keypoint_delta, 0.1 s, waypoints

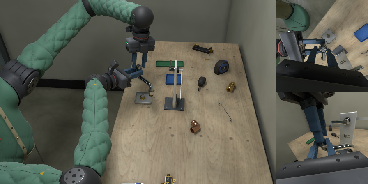R -36 707 1031, 79 13 60, 61 -2 -79, 26. L -30 676 1029, -11 99 -10, 93 14 35, 31. Base. Camera 874, -3 62 78, 100 5 0

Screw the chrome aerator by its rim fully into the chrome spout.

R500499499516501480486502519 L500498505499501502501501497 B500501500
